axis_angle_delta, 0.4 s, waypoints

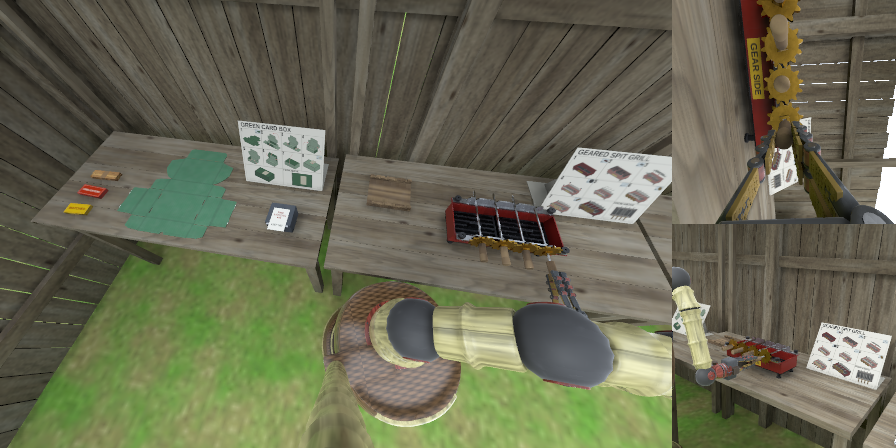R 91 -634 122, 93 -36 -4, 3 -1 100, 23. Base. Camera 32 171 923, 46 -8 -88, -18 -98 0

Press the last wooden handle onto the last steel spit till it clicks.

position: 1.9 -0.7 -0.1; gripper: 0.0
base: 0.0 0.0 0.0
